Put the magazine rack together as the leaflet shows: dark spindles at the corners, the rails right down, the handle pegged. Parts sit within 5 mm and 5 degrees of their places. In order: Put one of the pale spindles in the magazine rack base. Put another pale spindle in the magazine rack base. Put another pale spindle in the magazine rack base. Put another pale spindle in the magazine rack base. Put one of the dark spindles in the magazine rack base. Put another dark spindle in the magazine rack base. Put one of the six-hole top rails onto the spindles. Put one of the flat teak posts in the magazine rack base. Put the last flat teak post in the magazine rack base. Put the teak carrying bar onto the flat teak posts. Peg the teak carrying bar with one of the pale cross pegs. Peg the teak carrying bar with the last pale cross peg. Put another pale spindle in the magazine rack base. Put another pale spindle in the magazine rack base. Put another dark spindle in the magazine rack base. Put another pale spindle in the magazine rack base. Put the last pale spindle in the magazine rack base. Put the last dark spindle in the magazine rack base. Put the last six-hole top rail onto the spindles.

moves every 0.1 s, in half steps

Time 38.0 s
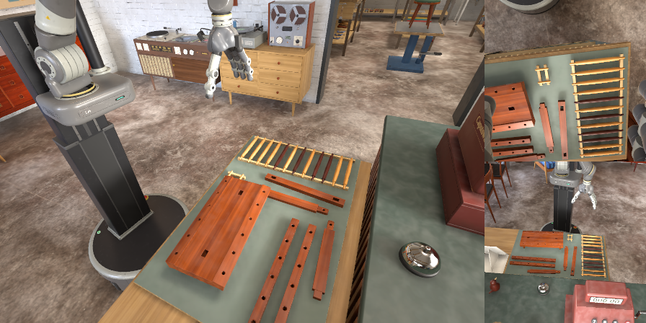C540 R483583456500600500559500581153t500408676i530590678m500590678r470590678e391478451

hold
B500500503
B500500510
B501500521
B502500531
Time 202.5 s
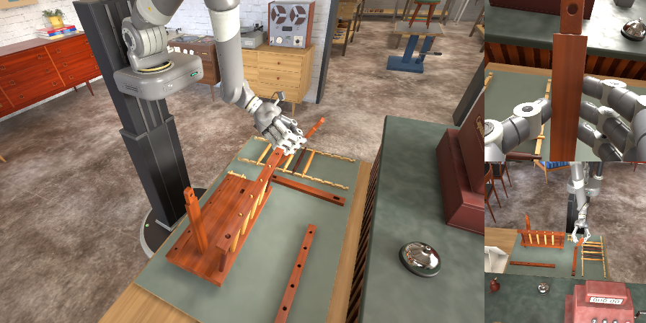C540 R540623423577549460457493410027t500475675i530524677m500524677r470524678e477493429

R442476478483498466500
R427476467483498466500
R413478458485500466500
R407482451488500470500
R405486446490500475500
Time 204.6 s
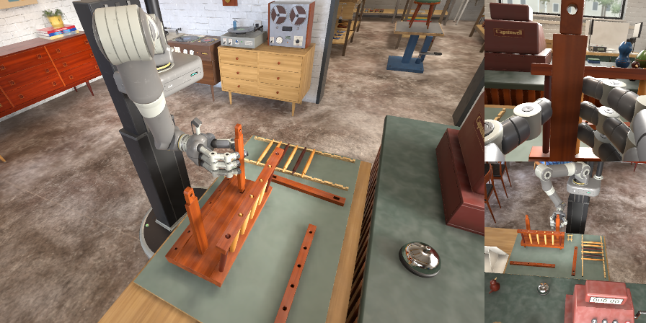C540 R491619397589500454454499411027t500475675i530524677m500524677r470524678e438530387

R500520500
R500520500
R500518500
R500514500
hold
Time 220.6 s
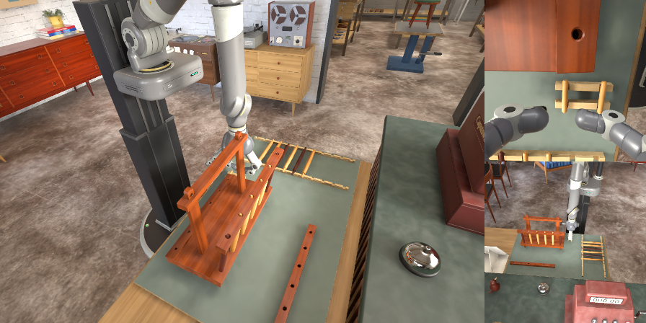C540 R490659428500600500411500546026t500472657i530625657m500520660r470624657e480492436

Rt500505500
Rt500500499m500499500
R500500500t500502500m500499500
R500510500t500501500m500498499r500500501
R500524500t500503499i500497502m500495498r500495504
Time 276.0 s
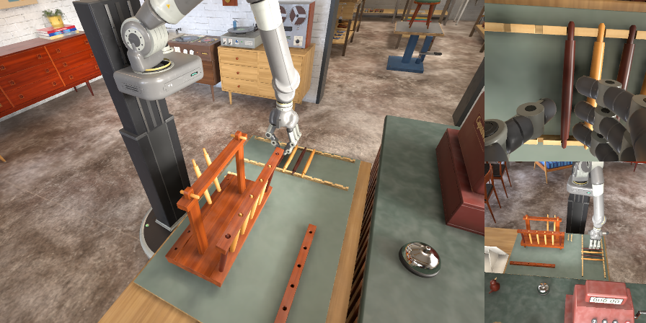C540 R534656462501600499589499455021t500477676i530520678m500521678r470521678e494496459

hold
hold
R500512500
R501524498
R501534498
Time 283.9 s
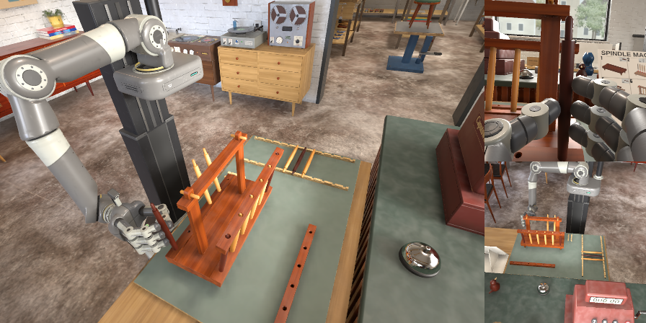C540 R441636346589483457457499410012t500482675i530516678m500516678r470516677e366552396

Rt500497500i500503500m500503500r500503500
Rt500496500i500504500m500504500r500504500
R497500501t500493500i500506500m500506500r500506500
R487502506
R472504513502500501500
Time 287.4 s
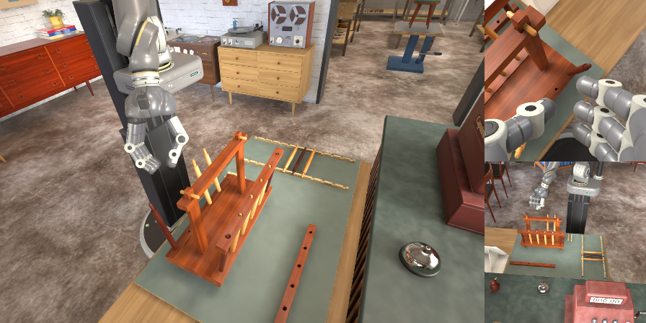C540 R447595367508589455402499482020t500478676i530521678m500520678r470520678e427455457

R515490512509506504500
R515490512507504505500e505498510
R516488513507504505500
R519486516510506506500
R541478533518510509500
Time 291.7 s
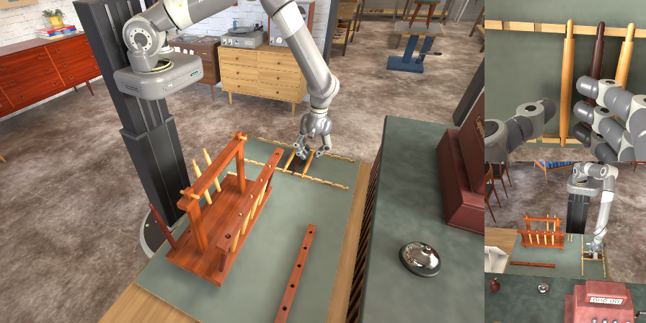C540 R561656448498600501410498544020t500477676i530521678m500520678r470520678e505514483

hold
R500514500
R498528499
R498538499
R500540500
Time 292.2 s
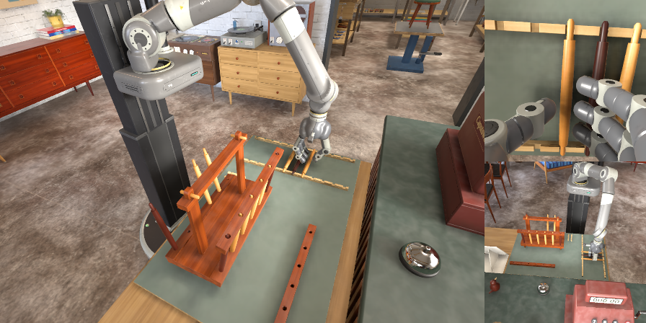C540 R561661448498600501410498544020t500477676i530521678m500520678r470520678e507518482

R500534500
R500522500t500504500i500496500m500496500r500496500
R500512500t500505500i500495500m500495500r500495500
Rt500505500m500501500r500495500
Rt500505500i500501500m500502500r500501500
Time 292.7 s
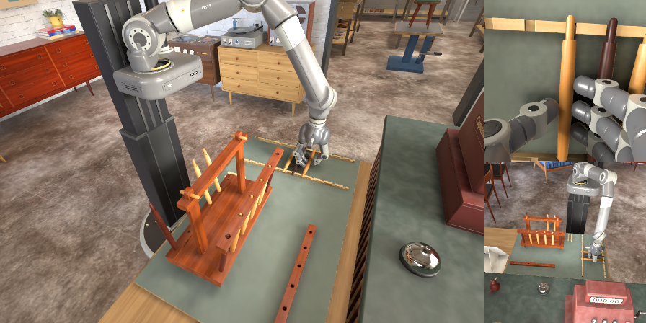C540 R561666448498600501410498544013t500481676i530517678m500517678r470517678e508522481

R500506500t500504498i500498499m500498499r500498499
Rt500514494i500492497m500491498r500491497
Rt500523488i500485495m500485495r500485494
Rt500526486i500484494m500484494r500484493
Rr500484494
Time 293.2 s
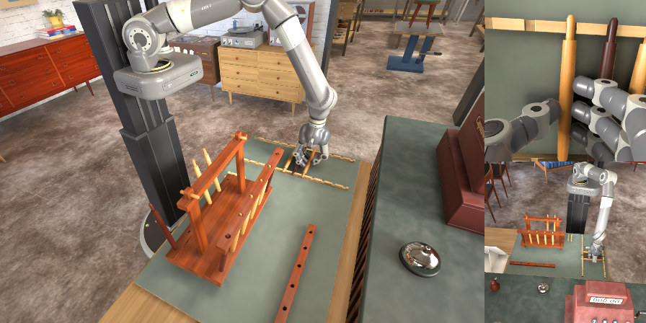C540 R561666448498600501410498544009t500484675i530516678m500516678r470516678e508522481

Rt500525487m500484494
hold
R498502499
R498488499
R498470499
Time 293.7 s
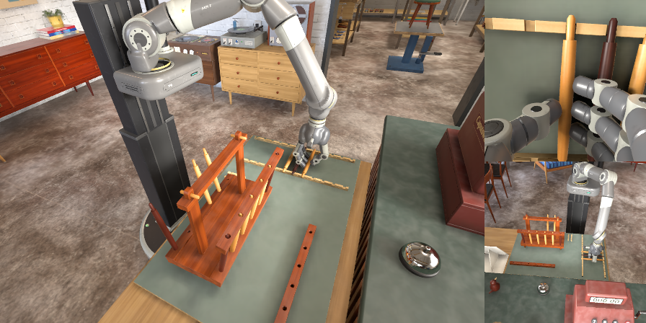C540 R561666448498600501410498544009t500484675i530516678m500516678r470516678e508521482

R497440492
R490418481
R481406467498498495500
R472406455497494492500
R468408449496492488500
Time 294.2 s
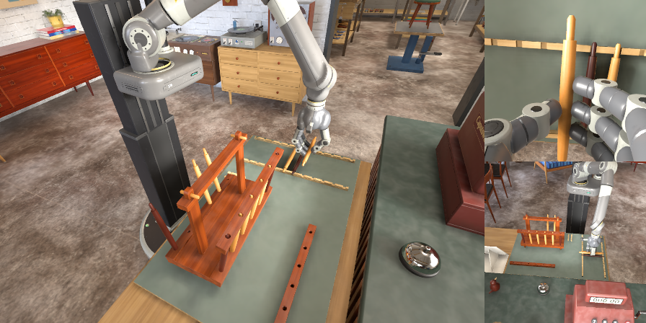C540 R557644441503600499409503542009t500484675i530516677m500516678r470516678e500502481

R463412447495488481500e438404461
R459416445492484477500e425404449
R455418444492482476500e417410444
R453418443492480476500e407416436
R452422443490478477500e405426442
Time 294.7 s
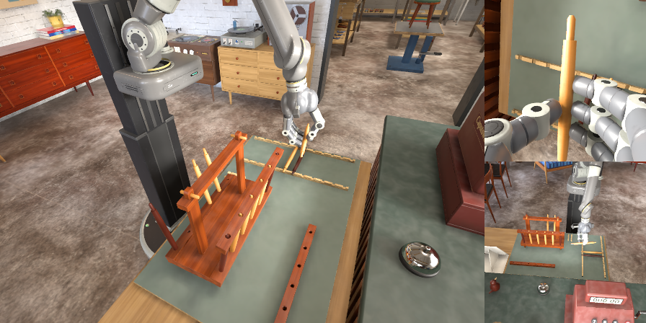C540 R546620426525597494407526527009t500484675i530516677m500516678r470516678e478476466

R449428444492478477500e409440454
R449436450493480480500e414452462
R450438451492480482500e417460470
R449440448491478484500e421466476
R444442446491478486500
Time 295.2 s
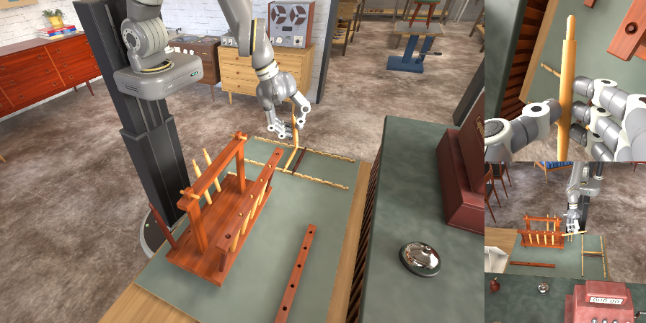C540 R532601411545589493411545505009t500484675i530516677m500516678r470516678e454463457

R438442444489476485500
R432442443487476484500
R426444441484476485500
R424450442481474488500
R421458444480476490500
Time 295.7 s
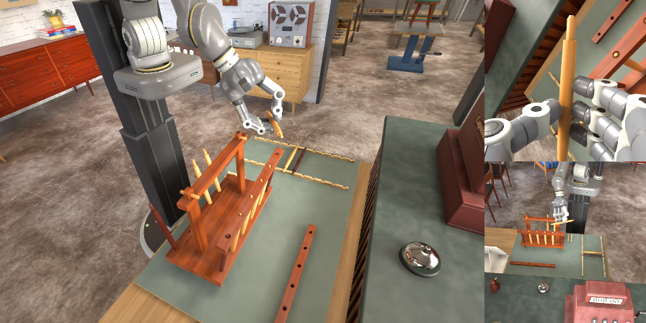C540 R513585395558581492420555478009t500484675i530516677m500516678r470516678e434457456

R415466443478478491500
R412472444473480492500
R411482448469482492500
R411494453466484493500
R416506457466488493500t500524488r500484493
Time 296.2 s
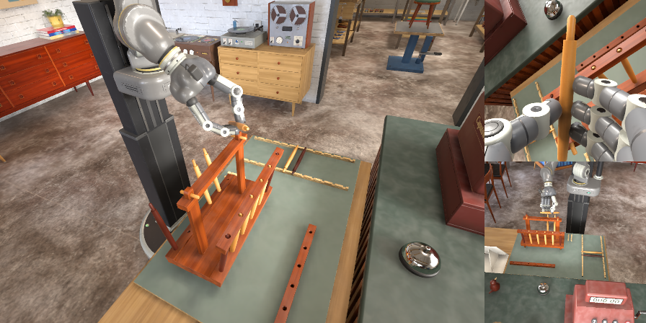C540 R489578380567572482431551449009t500484675i530516677m500516678r470516678e424455456

R422516463466492493500
R431522469466496493500
R437528474466498493500
R444532478467498491500
R448538480468500490500
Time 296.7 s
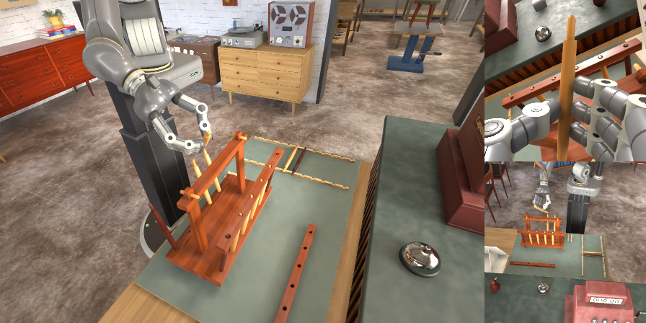C540 R470584371573559464437537432009t500484675i530516677m500516678r470515678e421458445

R452542481468502490500
R455544483466504489500
R457548483466504487500
R462550487467504485500
R466550489469504486500
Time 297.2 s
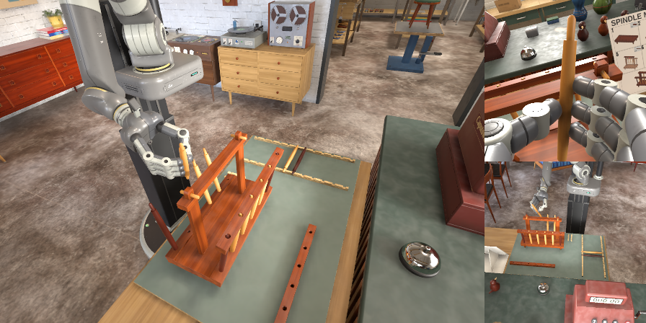C540 R457596366576536446437521425009t500484675i530516677m500516678r470515678e415474417

R472550489470504484500
R478550491470504482500
R478550491473504481500e404626426
R479552492473504481500e388630446
R481552495473504481500e394636463
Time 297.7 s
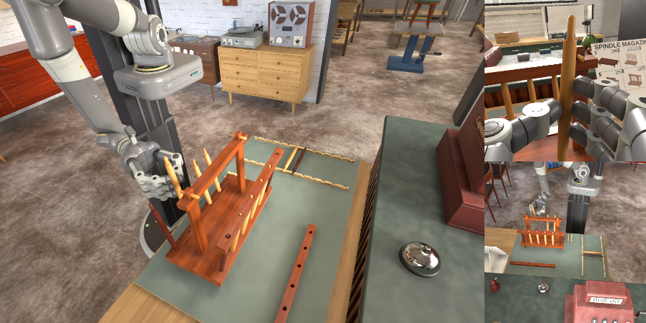C540 R450610362577508436436510424009t500484675i530516677m500516678r470515678e392506395

R485558494475504482500e406638476
R490566492477502482500t500524489m500483493e422642487
R492564493482502485500
R495550496488502491500
R501534498495500496500
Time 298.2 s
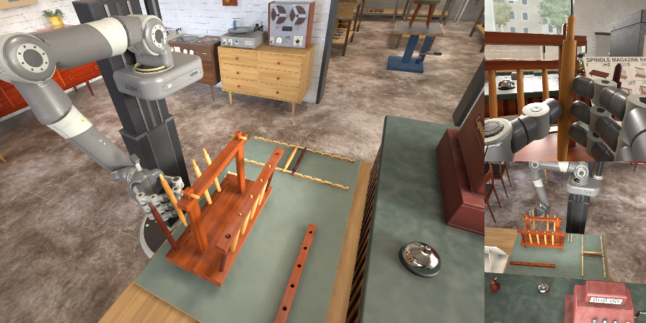C540 R447625360574484435435505424009t500484675i530515677m500516678r470515677e374541392

hold
hold
R500500500
hold
R500504500
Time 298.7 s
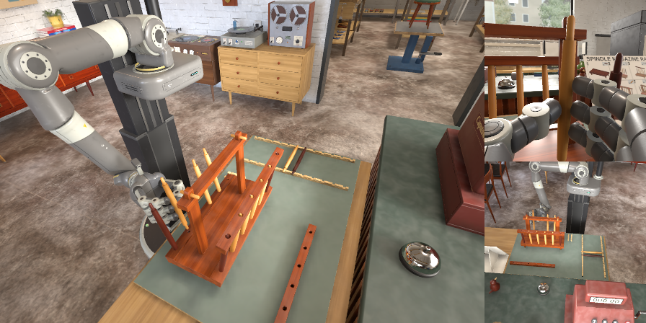C540 R447628360574483435435505424009t500484675i530515677m500515678r470515677e374543392

R502512501498500499500
R502520501
R503526499
R504528500499500502500
R506526500
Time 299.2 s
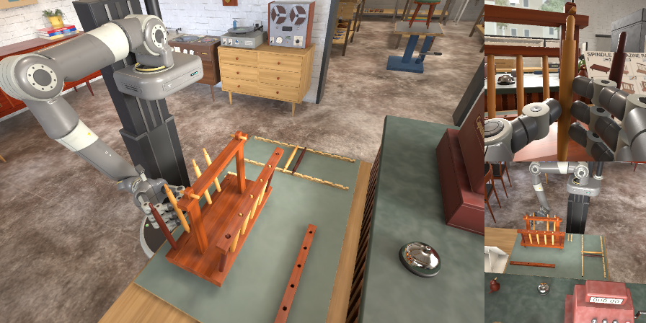C540 R448634360574483435435504424009t500484675i530515677m500515678r470515677e374550392

R504518500
R502510501
R500502500
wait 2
R500502500t500515494i500491497m500490496r500491497
Rt500503499i500498499m500498499r500498499
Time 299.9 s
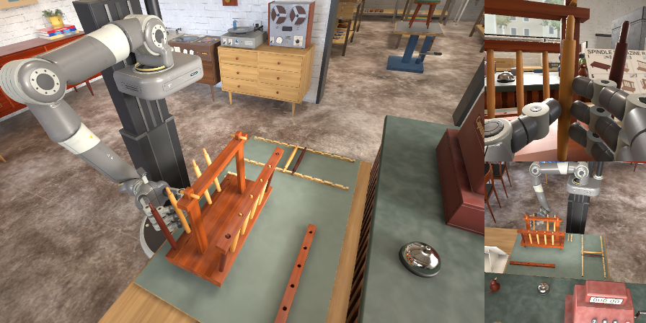C540 R448636360574483435435504424009t500483675i530515677m500515678r470515677e374552392

Rt500499500i500501500m500501500r500501500
Rt500498500i500503500m500503500r500503500
Rt500497500i500504500m500504500r500504500
R497500501t500494500i500506500m500506500r500506500
R489502511t500494500i500505500m500506500r500506500
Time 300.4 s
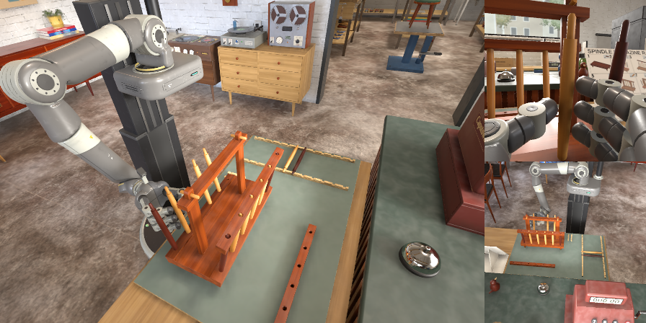C540 R448636360574483435435504424020t500478676i530521678m500521678r470521678e374552392

R477504521t500495500i500504500m500504500
R465496534497496501500
R459486544494490504500t500498500
R468464550492482510500
R481442548489472513500e491420507
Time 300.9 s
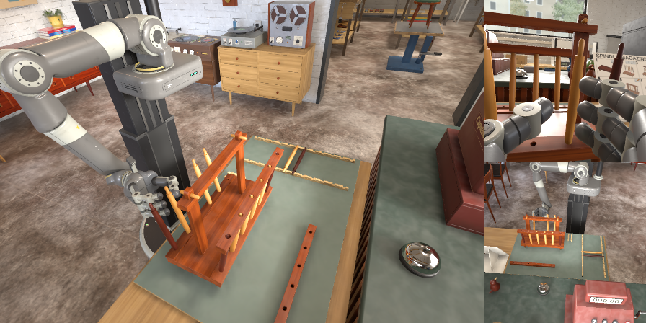C540 R439631372581485444443497418027t500474676i530523678m500524678r470524678e366548396

R496432543487468516500e515404499
R506432541487468516500t500503500i500497500m500497500r500497500
R516428541489466517500t500506498m500497499
R526424542491466518500t500503500i500498500m500497500
R539422543493468519500t500507498i500497499m500496499r500497499
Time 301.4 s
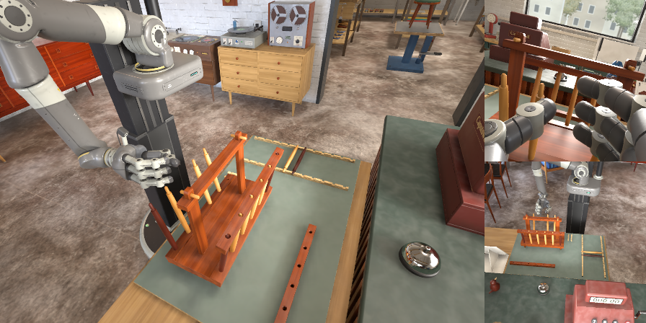C540 R443611384596496471471481406020t500478675i530521678m500521678r470521678e373518397

R545424543492468521500t500515495i500493498m500492498r500493498
R555428547493468523500t500502500i500499500m500499500r500499500
R561434547495470524500t500495502i500502501m500502501r500502501
R570442546495472524500
R576450549494474526500i500502501
